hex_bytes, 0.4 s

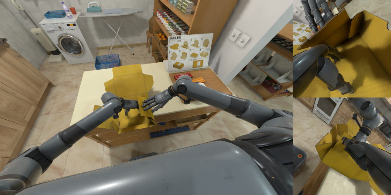R 82 552 310, -4 100 0, -99 -4 -16, 29, tips 58 103 74, 33 143 96, 6 153 101, -22 144 97. L -96 631 317, -1 100 1, -93 0 -37, 83, tips 17 1 124, 28 -97 125, 6 -100 123, -17 -97 121. Base. Head -12 55. Camera 1489, 0 82 58, 100 0 0

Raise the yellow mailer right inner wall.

8036827957C87F7802B268008008008008008008008008008008008008008008008008008002548018127FF800800800800800800800800800800800800800800
